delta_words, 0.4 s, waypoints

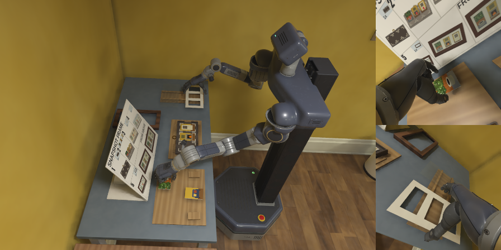R 94 1100 1370, -1 100 -6, -100 -1 2, 96, tips 15 -24 116, 21 117 117, 4 118 118, -13 119 114, -28 116 94. L -64 1101 712, 0 100 1, 100 0 -1, 47, tips 15 -5 125, 15 -89 126, 6 -44 74, -10 -40 66, -21 -40 59. Base. Camera 1951, 3 72 70, 100 -4 0

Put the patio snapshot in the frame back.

R right 0t500500500i500500500m500500500r500500500l500501500 L left 1 down 28 away 2 cw 1 open 1t500500500i500500500m500500500r500500500l500500500 B500500500
